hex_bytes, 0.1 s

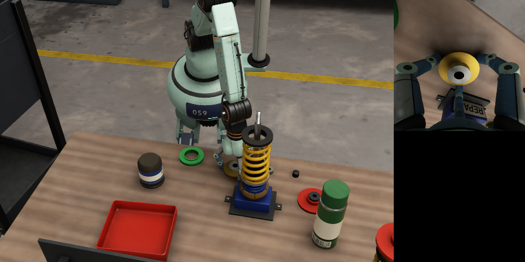R 85 1080 1059, 0 100 1, 96 0 -28, 79, tips 0 -47 146, 40 22 146, -42 24 146. Base. Camera 1097, -3 65 76, 100 4 0

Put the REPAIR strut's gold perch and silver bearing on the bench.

80080080080080080058E8007EB8008198118007F780C800800800800
